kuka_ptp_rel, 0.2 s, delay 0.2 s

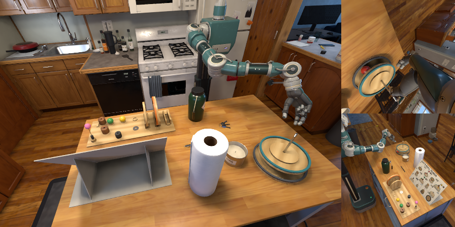R joints 74 -1 -74 60 38 -70 -39, 712 102 172, 61 -52 -60, 23 84 -49, 68, tips 15 5 124, 23 88 125, 6 89 125, -10 41 66, -22 39 59. Torso joints 816. Base. Camera 1122 -534 667, -76 14 -64, 21 98 -4

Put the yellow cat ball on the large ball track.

PTP_REL {A1 0.65, A2 4.62, A3 5.54, A4 2.45, A5 3.82, A6 -4.93, A7 5.39}
GRIP(68.6)
